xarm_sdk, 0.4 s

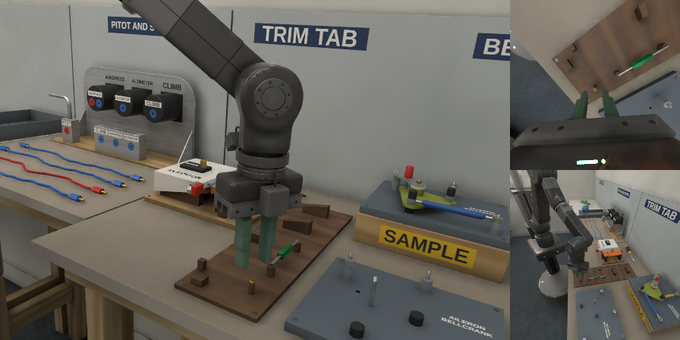R 587 21 68, 0 0 -100, 84 53 0, 26. Base. Camera 570 -485 345, 2 96 -29, 100 0 8
arm.set_servo_cartesian([587.2, 21.0, 68.4, -179.9, -0.2, 122.3])
arm.set_gripper_position(200)
base.move(0.0, 0.0, 0.0)

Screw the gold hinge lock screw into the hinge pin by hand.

arm.set_servo_cartesian([588.5, 18.3, 61.1, -179.8, -0.3, 123.5])
base.move(-0.1, -0.1, 0.0)
